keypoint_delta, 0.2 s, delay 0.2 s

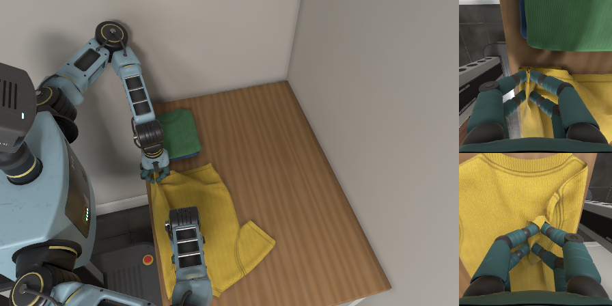R -113 990 339, -5 100 -2, -97 -6 -24, 0, tips 17 -2 130, 19 11 132, -19 -1 129, -19 -16 129. L -230 1002 613, -4 100 -1, 97 4 24, 0, tips 19 -3 128, 19 -17 130, -19 -20 129, -19 -5 128. Base. Camera 1033, 0 82 57, 100 -1 0

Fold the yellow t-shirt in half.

R504510500515500505506501502t502534472i500449450m500459454r500546461 L499502500508500503508501503t499472476i500547462m500547464r500462456 B500500500
